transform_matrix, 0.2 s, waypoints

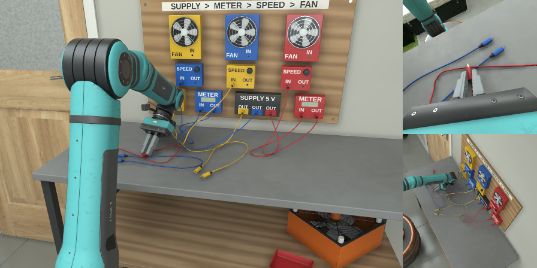R 559 281 18, -70 -5 -71, -7 100 0, 11. Camera -182 -471 499, 76 53 -37, 57 -82 -2
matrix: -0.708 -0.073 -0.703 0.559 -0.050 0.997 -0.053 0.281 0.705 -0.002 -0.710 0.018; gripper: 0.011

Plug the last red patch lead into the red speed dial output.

matrix: -0.707 -0.064 -0.704 0.558 -0.047 0.998 -0.044 0.279 0.706 0.002 -0.709 0.025; gripper: 0.000
